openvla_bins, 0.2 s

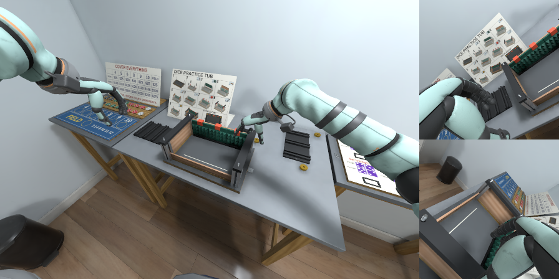R 138 -5 507, 3 73 68, -90 -28 34, 60, tips 12 -10 103, 13 88 104, 5 36 63. L -250 -62 371, 4 74 67, -20 66 -72, 40, tips 13 -13 105, 20 -65 106, 6 -66 106. Base. Camera 517, -3 -74 -67

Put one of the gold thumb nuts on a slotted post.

129 126 127 128 128 128 190 128 128 128 128 128 128 128 128 128 128 128 128 128 128 128 128 128 128 128 128 128 128 128 128 128 128 128 128
